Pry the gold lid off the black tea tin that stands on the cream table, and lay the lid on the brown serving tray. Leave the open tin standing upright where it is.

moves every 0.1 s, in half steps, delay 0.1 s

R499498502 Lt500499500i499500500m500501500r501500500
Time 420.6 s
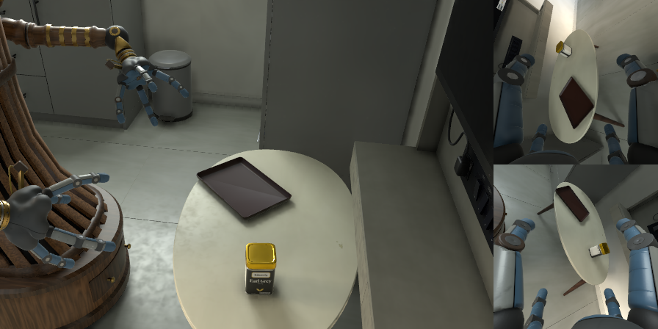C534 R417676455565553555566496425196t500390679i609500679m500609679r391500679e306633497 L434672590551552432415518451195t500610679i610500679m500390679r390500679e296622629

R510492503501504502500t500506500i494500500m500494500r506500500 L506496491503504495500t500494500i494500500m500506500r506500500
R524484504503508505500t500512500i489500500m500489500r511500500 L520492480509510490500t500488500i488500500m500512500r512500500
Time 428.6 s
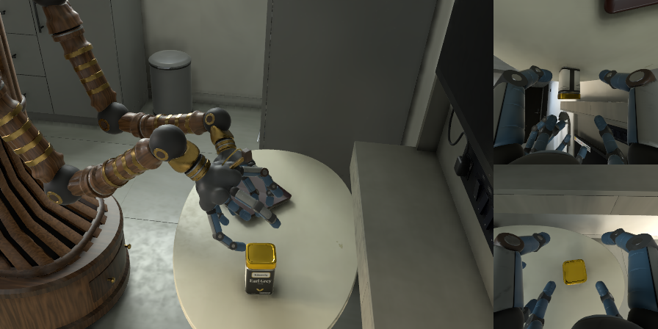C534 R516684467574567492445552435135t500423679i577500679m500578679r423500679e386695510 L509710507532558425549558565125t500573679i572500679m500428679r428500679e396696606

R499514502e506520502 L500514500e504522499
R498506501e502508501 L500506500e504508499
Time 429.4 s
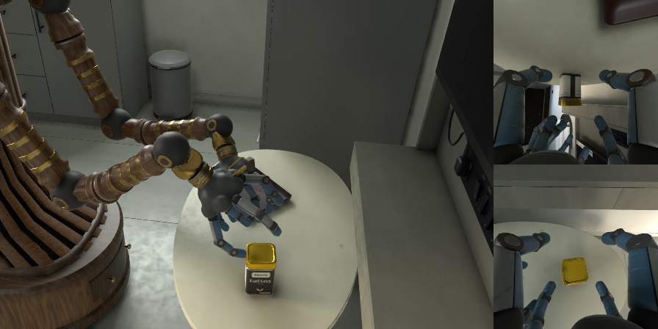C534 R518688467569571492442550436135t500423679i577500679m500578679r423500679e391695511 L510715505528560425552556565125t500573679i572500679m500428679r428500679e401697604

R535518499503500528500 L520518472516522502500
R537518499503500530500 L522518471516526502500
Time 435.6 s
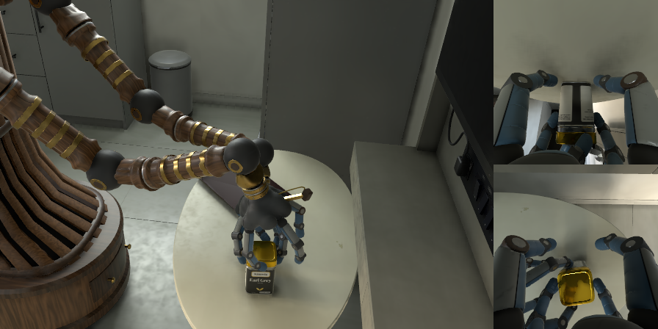C534 R531705467538593496426527438109t500437679i563500679m501566679r434498679e416677509 L519727481502575434569546555100t500559679i560500679m501440679r438502679e430669584

R498488501t500497500i503500500m488480496r518513496 Lt500503500i503500500m495510499r509491498
R500484500 L497500503t500509500i509500500m494503499r503491499
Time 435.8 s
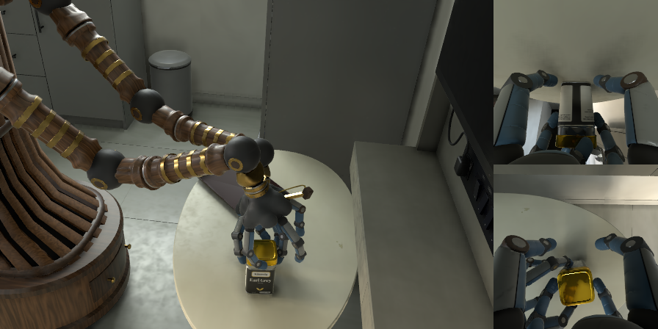C534 R531703467537593496426527438109t500437679i563500679m502565679r434498679e416677509 L519727481502575434569547555100t500559679i560500679m501440679r438501679e430669584

R500478500t500497500i503500500 L498500508t500509500m494501500r501491499
R499474498m487481496r518514496 L498500508m495500499r500491499
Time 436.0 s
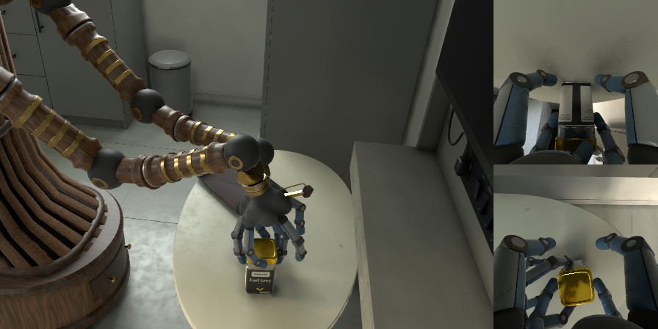C534 R531702467537593496426527438111t500435679i565500679m502565679r433498679e417676509 L519727481502575434569547555108t500565679i564500679m500438679r437500679e430670585

R498472493 L498498506m496501499r501493499
R498470491r518515496 L499498504m497501499r501495499
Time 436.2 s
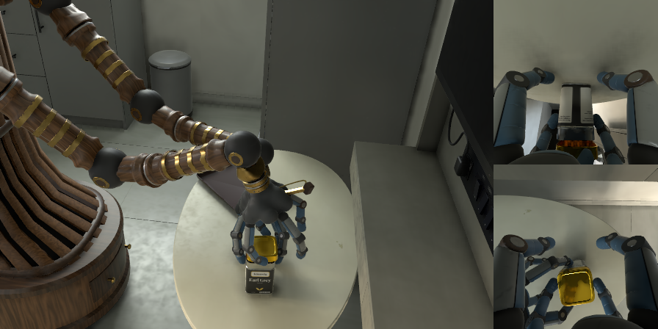C534 R531699467537593496426527438112t500434679i566500679m501566679r433498679e418675509 L518727482502576434569546555114t500568679i568500679m499435679r434497679e429670585

R500472494m486481495 Lm497501500r501497499
R499482498 Lr501498499
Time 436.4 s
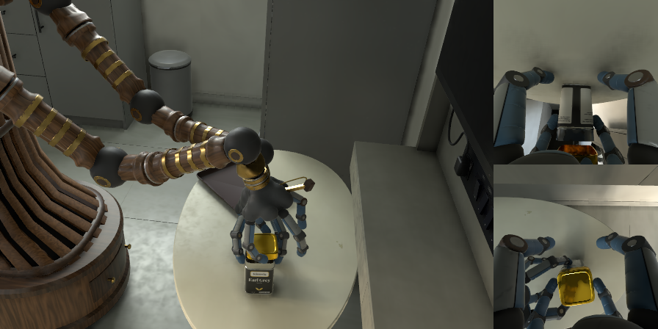C534 R531696466537593496426527438112t500434679i566500679m501566679r433498679e419674508 L518728482502576435569546555115t500569679i568500679m498434679r433496679e429670585

Lm498501500r501499499
Rr519516495 Lm499501500r501500500
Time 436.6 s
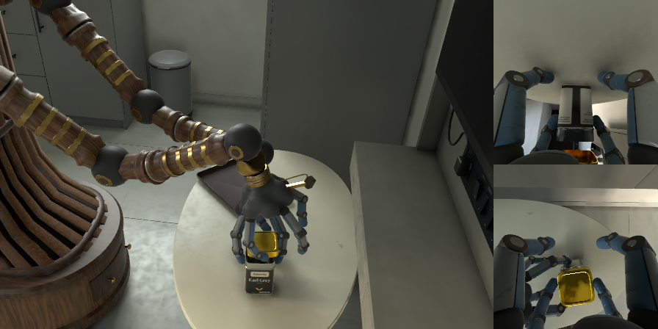C534 R531695465537593496426527438112t500434679i566500679m501565679r433498679e420674508 L519728482502576435569546555116t500569679i568500679m498433679r433496678e430670585

Lm499500500r501500500
Rm485482496 Lr501501501
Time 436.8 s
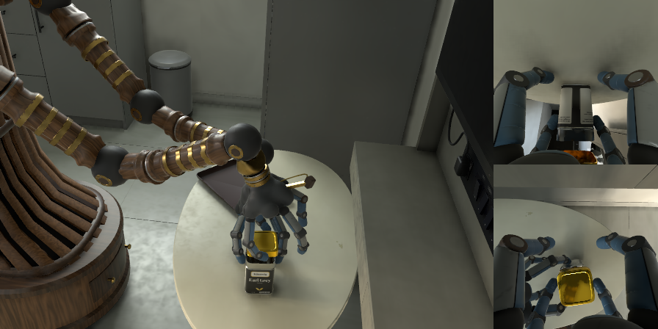C534 R531695465537593496426527438112t500434679i566500679m501566679r433499679e420674508 L519727482502576435569546555116t500569679i568500679m498433679r433497678e430670585

Rr519516496 Lm500499500
L498496501r500501500
Rr520516496 Lm501499500r500501500
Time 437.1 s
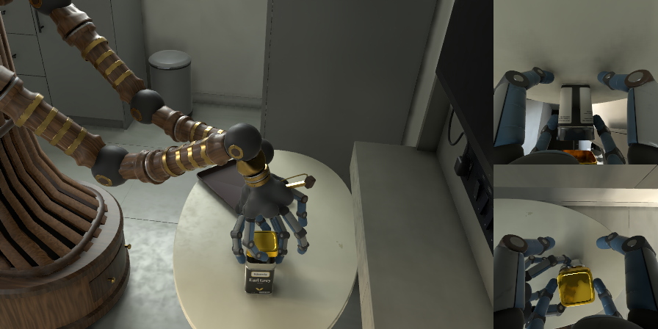C534 R531695465537593496426527438113t500434679i566500679m501566679r433499679e420674508 L519727482502576435569546555116t500569679i568500679m498433679r433498679e429670585

Rm484481496r520516496 Lm501499500r499501500
Rr520517496 Lm502499500r499501500
Lr499501500
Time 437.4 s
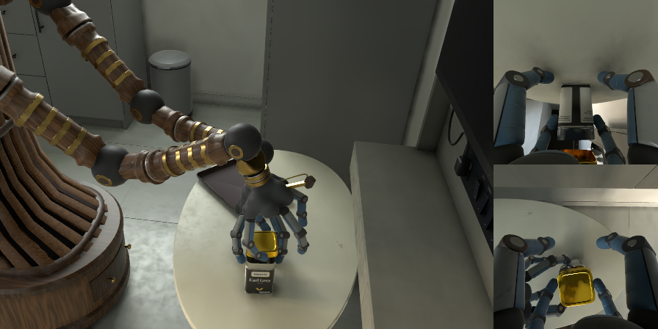C534 R531695465537593496426527438113t500434679i566500679m501567679r433499679e420674508 L519727482502576435569546555117t500569679i568500679m499432679r432499679e429670585

Lm501499500r499501500
R498492501r521516495 L499496502t500505500i506500500m500494500r494501500
